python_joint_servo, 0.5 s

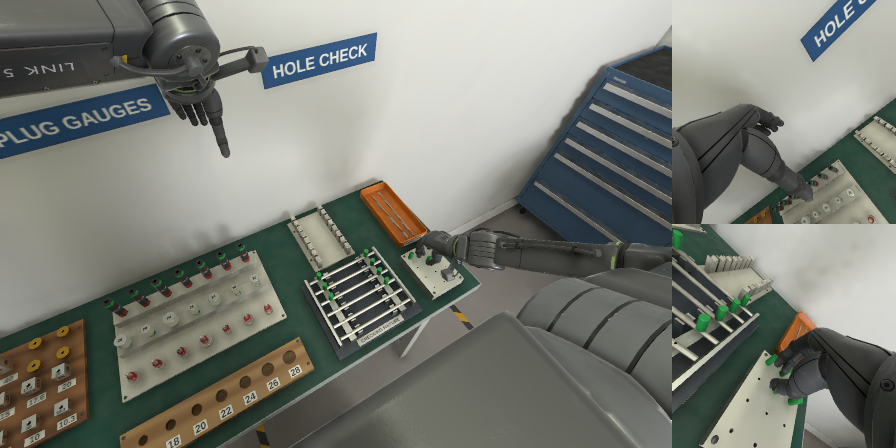R joints -35 72 -9 103 16 -17 57, 367 -437 897, 7 1 -100, 100 2 7, 15, tips 12 26 105, 20 53 106, 5 53 105, -8 34 55, -18 33 50. L joints 120 6 -110 84 -95 69 -99, 562 -65 1278, 0 0 -100, -100 0 0, 81, tips 13 10 103, 18 -89 104, 3 -90 105, -11 -90 102, -24 -88 86. Torso joints 893. Base. Head -29 52. Camera 120 -39 1556, 54 -30 -79, -48 -88 0
right.servo_j([-0.610, 1.263, -0.153, 1.802, 0.280, -0.298, 0.986])
right.gripper.move(0.015)
right.move_thumb(0.012, 0.026, 0.105)
right.move_index(0.020, 0.053, 0.106)
right.move_middle(0.005, 0.053, 0.105)
right.move_ring(-0.008, 0.034, 0.055)
right.move_little(-0.018, 0.033, 0.050)
left.servo_j([2.098, 0.097, -1.921, 1.474, -1.661, 1.201, -1.726])
left.gripper.move(0.081)
left.move_thumb(0.013, 0.010, 0.103)
left.move_index(0.018, -0.089, 0.104)
left.move_middle(0.003, -0.090, 0.105)
left.move_ring(-0.011, -0.090, 0.102)
left.move_little(-0.024, -0.088, 0.086)
torso.move(0.893)
base.move(0.000, 0.000, 0.000)
head.move(-0.499, 0.901)

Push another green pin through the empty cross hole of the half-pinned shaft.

right.servo_j([-0.550, 1.304, -0.228, 1.700, 0.341, -0.206, 0.964])
right.move_index(0.020, 0.054, 0.106)
right.move_little(-0.018, 0.033, 0.049)
left.servo_j([2.098, 0.098, -1.921, 1.475, -1.661, 1.201, -1.726])
